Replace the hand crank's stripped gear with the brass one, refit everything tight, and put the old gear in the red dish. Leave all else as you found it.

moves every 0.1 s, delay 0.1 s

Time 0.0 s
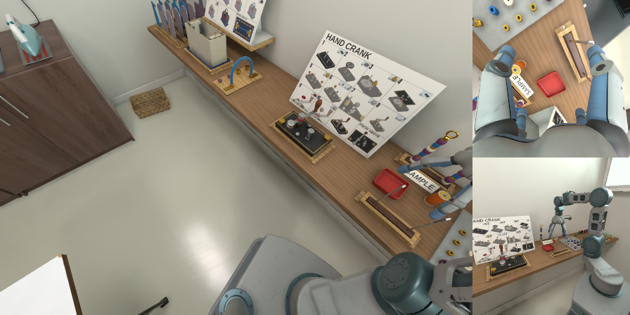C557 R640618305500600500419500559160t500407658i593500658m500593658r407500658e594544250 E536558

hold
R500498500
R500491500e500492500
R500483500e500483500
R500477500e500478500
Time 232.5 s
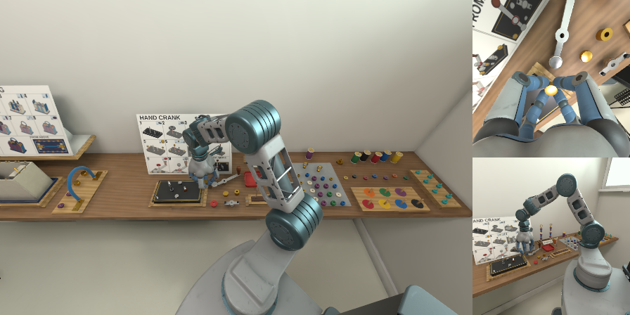C544 R466664382500600500496500400017t500482656i518500656m500518657r482500656e509560340 E457545

R523518486499544500500e510500494
R518521488499536500500
R513521492500524500500
R507518496500512500500
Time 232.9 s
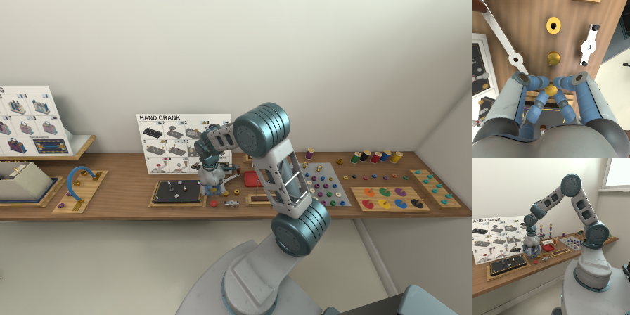C544 R475672377500600500438500422017t500482656i518500656m500518657r482500656e514560337 E457545

R503514498
R500508500500501500500
hold
R500500500
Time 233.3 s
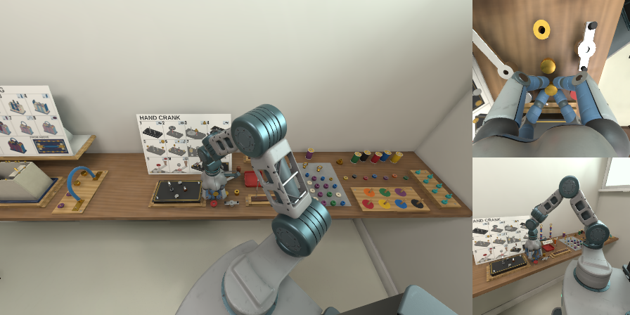C544 R477678376500600500429500429017t500482656i518500656m500518657r482500656e512562339 E457545

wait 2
R500500500t500512495i483500491m500481490r518500491
Rt500501500i499500500m500501500r499500500
Rt500498500i502500500m500502500r498500500
Rt500496500i504500500m500504500r496500500
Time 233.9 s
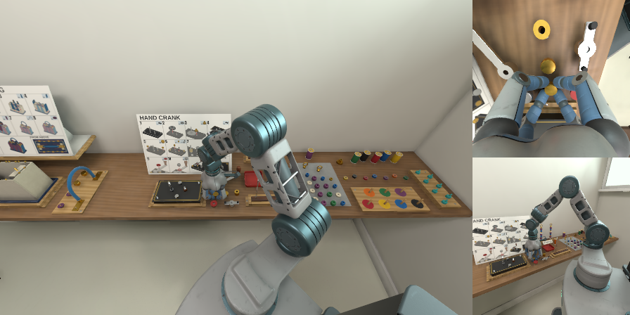C544 R477678376500600500430500429019t500481657i519500657m500519658r480500657e512562339 E457545

Rt500493499i507500499m500508499r494500499
Rt500493500i507500500r494500500
Rt500496501i505500501m500505500
hold
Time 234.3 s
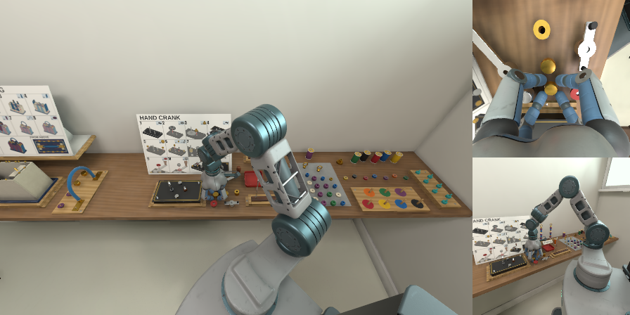C544 R477678376500600500430500429033t500474657i525500656m500526657r474500657e512562339 E457545

hold
hold
R500489500
R499478500
R496469500500498500500
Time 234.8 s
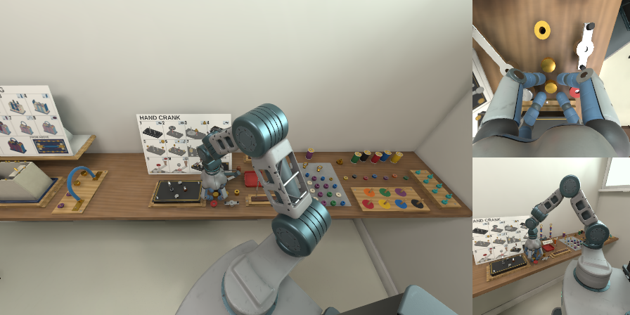C544 R477675375500600500430500429036t500472658i528500657m500528657r473500657e513561338 E457545

R491465501500495500500
R481466502500489499500
R470469502500484499500
R459474503499478500500
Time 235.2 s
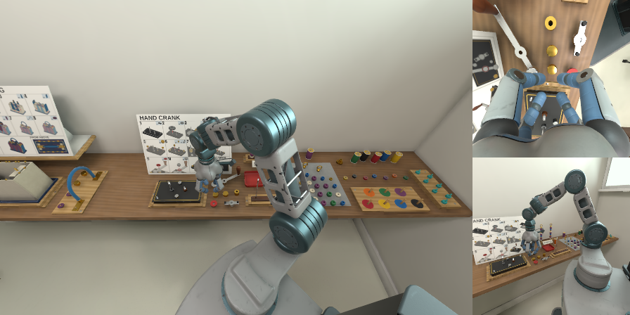C544 R471661376500600501438500421036t500472658i528500657m500528657r473500657e515556334 E457545

R453479503499474500500
R450486503500472500500
R450490502500473500500e469511511
R456493502500476500500e472513510
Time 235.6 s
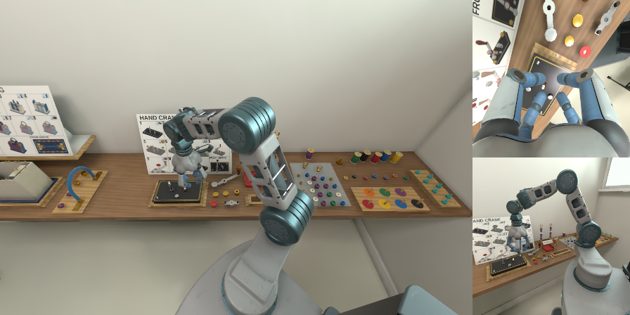C544 R451652377500600500472500404036t500472658i528500657m500528657r473500657e506557337 E457545

R464496502500480500500
R473498501501485500500
R481500501501490500500
R491500501500495501500
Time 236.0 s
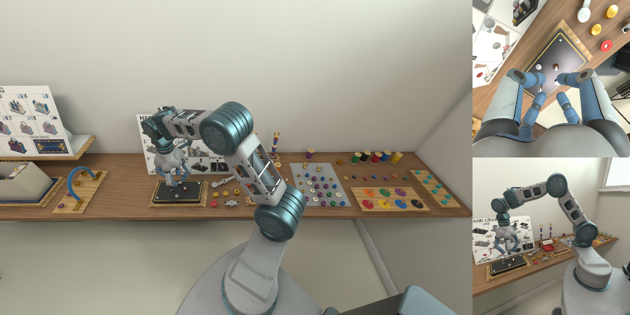C544 R437651378501600500499500400036t500472658i528500657m500528657r473500657e495562341 E457545

hold
R500499501
hold
Rt500499500i501500500r499500501
Rt500490503i513500504m500510503r485500505
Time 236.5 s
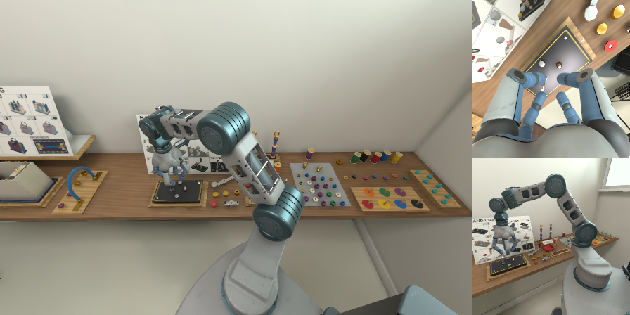C544 R436651378500600500502500400036t500472658i528500657m500528657r473500657e493562342 E457545

Rt500469506i544500505m500531506r455500505
Rt500454503i572500495m500551503r428500494
Rt500449496i577500479m500553497r424500479
Rt500465494i554500476m500537494r447500476
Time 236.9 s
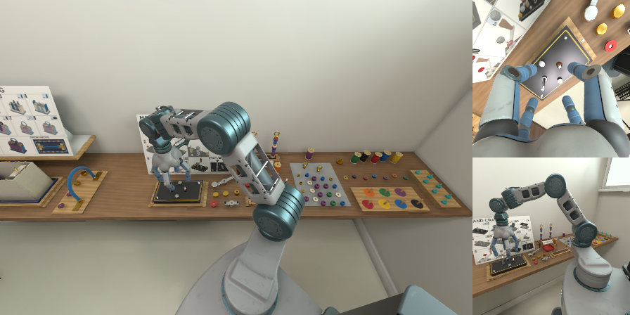C544 R436651378500600500502500400095t500442664i568500663m500556663r431500663e493562342 E457545

Rm500519495r473500483
Ri512500491r488500491
Ri504500497r495500496
R500502500t500505500i503500498m500495500
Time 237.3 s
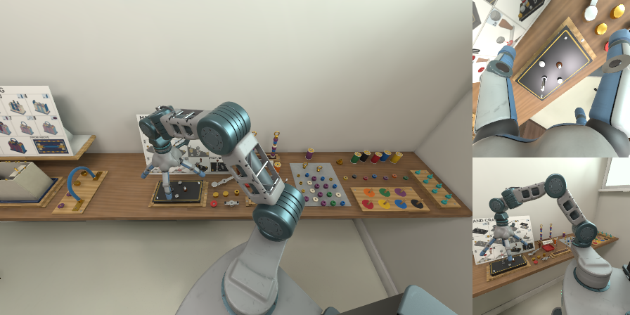C544 R436651378500600500502500400160t500407658i622500640m500592658r378500640e493562342 E457545

R500511499t500512500m500488500r499500499
R500521499
R500529500500501500500t500510499m500490499
R500532500t500510499m500490499
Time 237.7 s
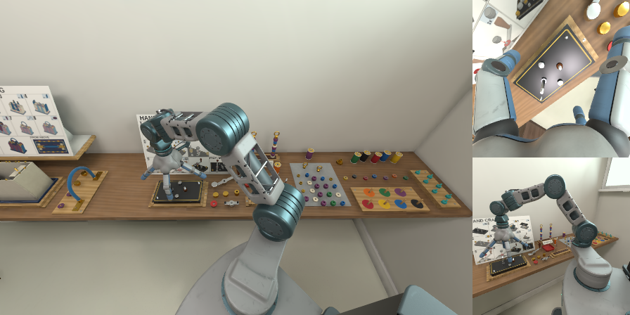C544 R436656378500600500502500400146t500418658i624500638m500583658r376500638e492564342 E457545

R501529500t500511500m500489500
R501524499t500512500m500488500
R500518499t500512500m500488500
R500512500t500503500m500495500
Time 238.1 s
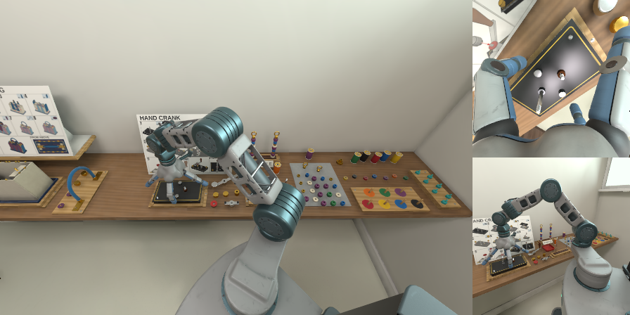C544 R436668378500600500501500400120t500431658i624500638m500570658r376500638e489567345 E457545

R500506500t500512499i497500503m500482499r504500504
Rt500503500i499500500m500495500r500500501
Rt500506500i499500501m500493500r502500502
Rt500506500i498500502m500491500
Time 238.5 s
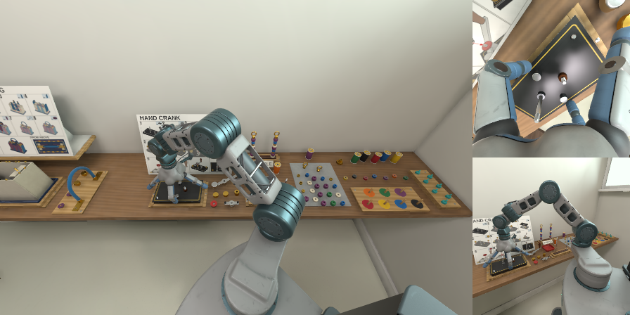C544 R436671378500600500501500400099t500441657i623500639m500559657r378500640e488569345 E457545

Rt500509499i496500503m500489499r503500503
Rt500510499i495500504m500487499r504500504
Rt500511499i494500505m500487498r505500504
Ri493500505m500485498r504500504
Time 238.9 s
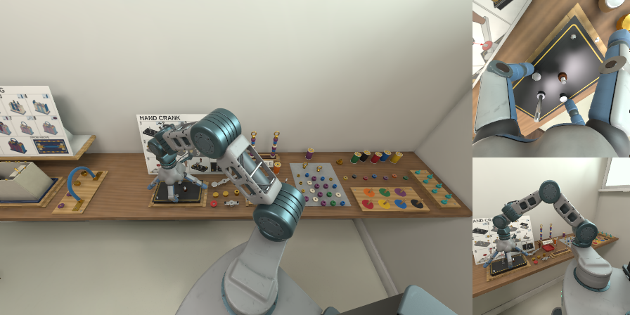C544 R436671378500600500501500400090t500445657i619500642m500554657r380500642e488568345 E457545

Rt500512499i493500505m500484498r504500503
Rt500513498i494500504m500482497r505500503
Rt500514498i493500505m500481497r504500503
R500501500t500515498i493500505m500480496r506500504
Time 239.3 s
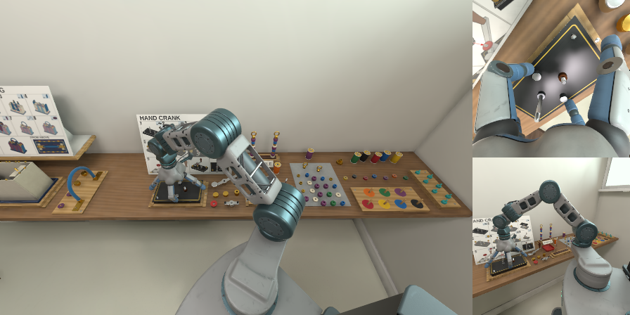C544 R436671378500600500501500400090t500445657i612500647m500554657r385500646e488568345 E457545

R500497500t500516498i494500504m500478496r507500505
R500490499
R500477500t500516497i499500500m500476495r505500503
R500467500i499500500r502500501
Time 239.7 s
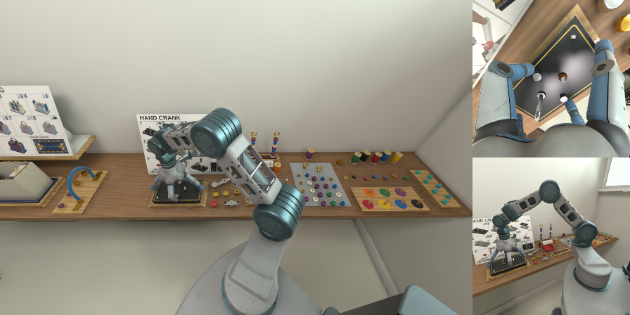C544 R436670378500600500501500400090t500446657i605500653m500555657r392500651e489568345 E457545

R500464500i498500501
R499466500i496500502r502500501
R495473500
R488481500e497501499
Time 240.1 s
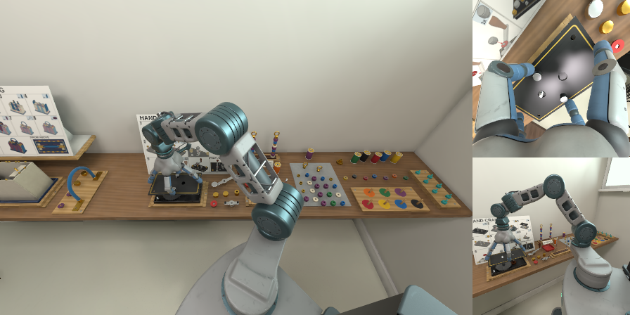C544 R436655378500600500501500400090t500446657i602500654m500555657r395500653e492563342 E457545

R477489500i497500501r503500501
R465494499
R454498499i497500501r503500501
R448501500r504500502
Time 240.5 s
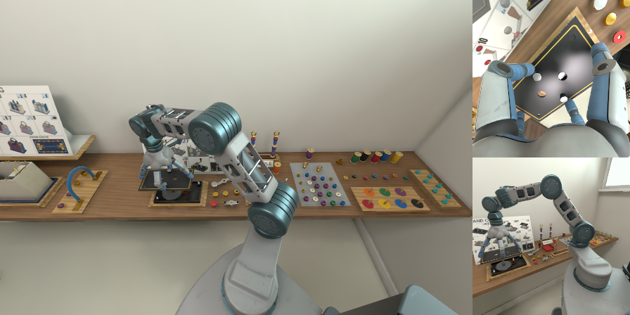C544 R426649378500600500501500400090t500446657i599500655m500555657r399500654e486564343 E457545

R446505500
R446508499
R447511499
R449514500
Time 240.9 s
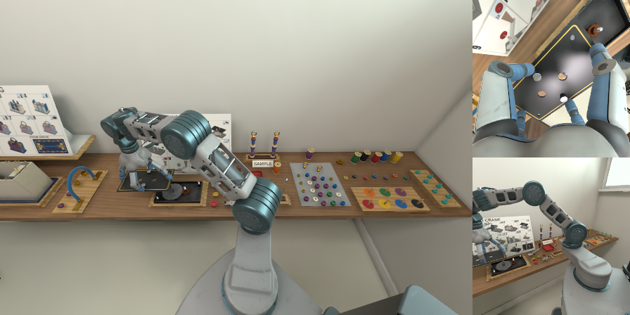C544 R407651378500600499501499400090t500446657i597500656m500555657r402500656e467572347 E457545

R450520500
R453525499e457533501
R460531499
R469535500
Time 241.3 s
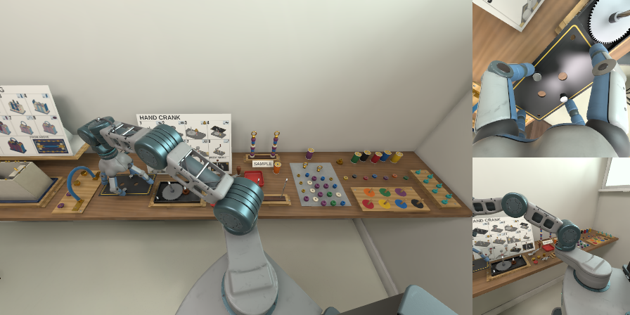C544 R385658378501600499501499400090t500446657i597500656m500555657r403500656e447584348 E457545

R480534501501501501500
R490530501
R497522501
R500514501
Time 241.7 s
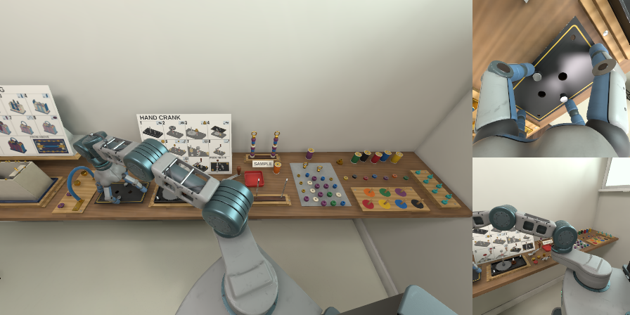C544 R373673378501600499500499400090t500446657i597500656m500555657r403500656e437595348 E457545

R500506500
R500501500
hold
hold
hold
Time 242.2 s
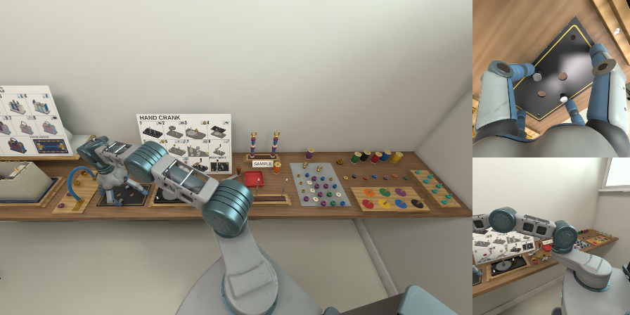C544 R372678378500600500500500400090t500446657i597500656m500555657r403500656e436597348 E457545

R501499500i501500500
R501498500t500511498i507500497m500483497r493500496
R500497500t500501500i518500490m500496500r485500491
Rt500494500i520500487m500504500r481500488
Rt500493500i518500487m500506500r482500487
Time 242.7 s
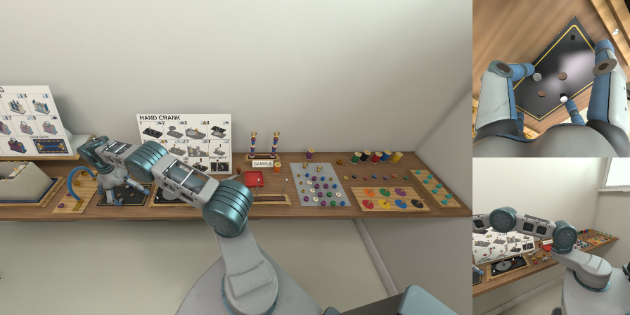C544 R372677378500600500500500400089t500446657i609500650m500554657r393500651e437597348 E457545

Ri512500490r486500489
Rt500498500
Rm500501500r497500498
Rr498500499
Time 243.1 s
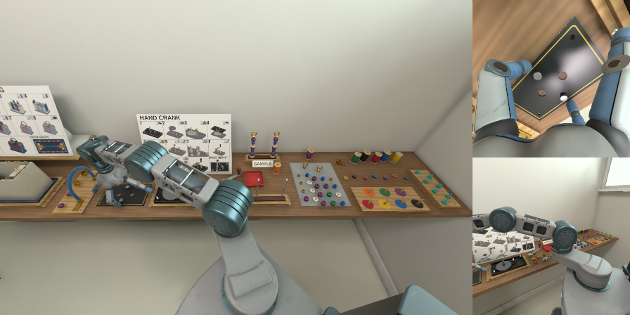C544 R372677378500600500500500400102t500439657i623500639m500560657r377500639e437597348 E457545

hold
R500499500
R500492500
R500484500
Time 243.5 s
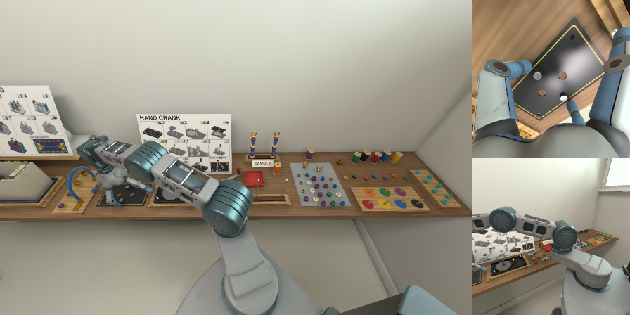C544 R372677378500600500500500400102t500439657i624500638m500560657r376500638e437596348 E457545

R501478500
R501476500
R500478500
R499483500e500499500
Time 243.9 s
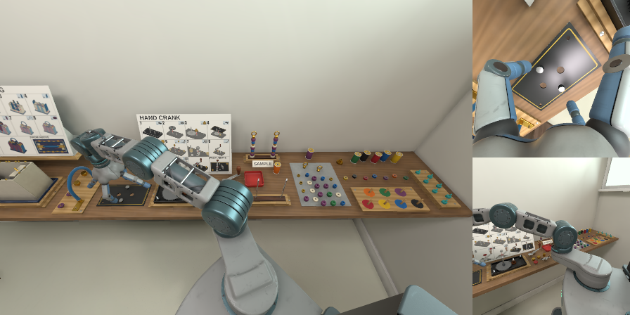C544 R373669378500600500500500400102t500439657i624500638m500560657r376500638e438592348 E457545

R500491500e501500500
hold
R500500500
hold
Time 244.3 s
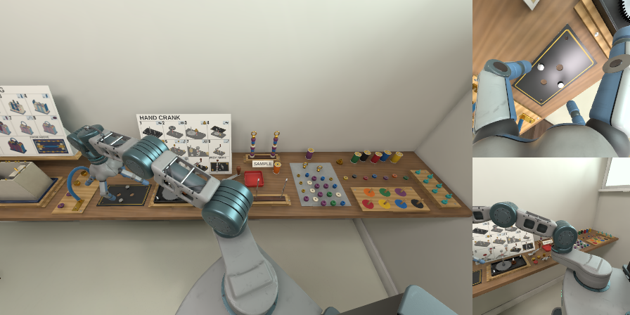C544 R373664378500600500500500400102t500439657i624500638m500560657r376500638e438591348 E457545

hold
Rt500495502i496500504m500505501r504500504
Rt500484503i487500511m500516503r514500511
Rt500478502i476500516m500526501r524500516
Rt500475498i474500515m500527498r526500515
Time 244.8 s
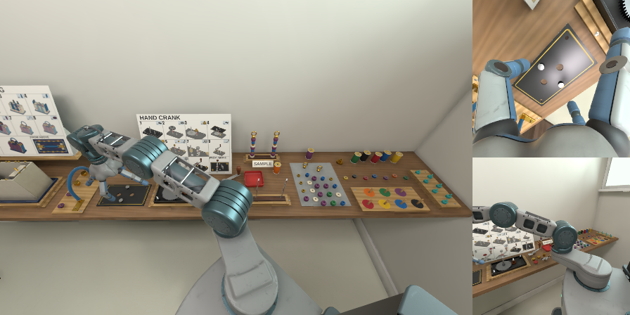C544 R372664378500600500500500400115t500432659i620500642m500566659r380500642e438591348 E457545

hold
Rt500491498m500509498
hold
hold
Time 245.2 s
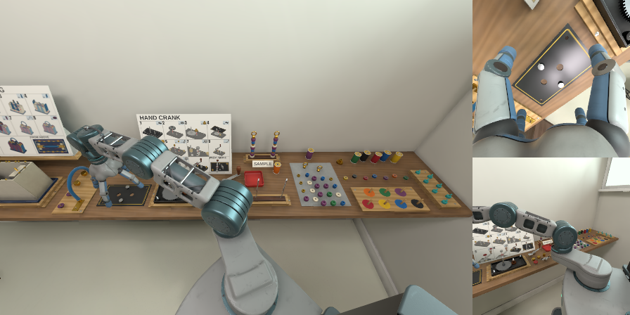C544 R372664378500600500500500400160t500407657i595500657m500592657r405500657e438591348 E457545

R508495500500507500500t500506500i493500500m500493500r507500500
R518491500500517500500t500512500i487500500m500487500r513500500
R531489501500529500500t500512500i487500500m500488500r513500500
R541491501500538500500t500511500i488500500m500489500r512500500
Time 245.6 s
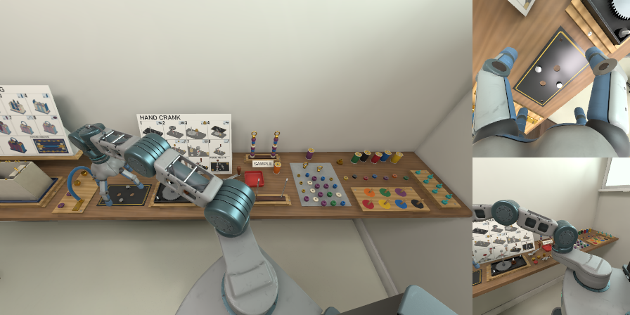C544 R376662378500600500489500401154t500413658i587500657m500587658r413500657e441588348 E457545

R548493501500545500500t500512500i488500500m500488500r512500500
R553494501499550500500t500511500i488500500m500488500r512500500e546477501
R554496500499551500500t500511500i488500500m500489500r512500500
R554497500499551500500t500511500i488500500m500489500r512500500
